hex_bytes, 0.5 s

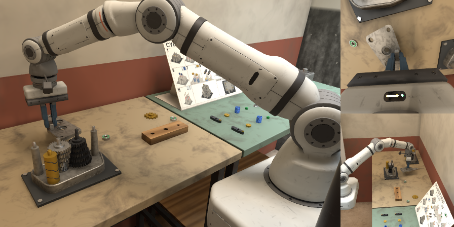R -346 411 773, 0 100 0, -84 0 -54, 12. Base. Camera 496, 2 42 91, 100 -6 0

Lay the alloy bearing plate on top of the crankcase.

8F37FB5FB8027FAC82FFF800800800
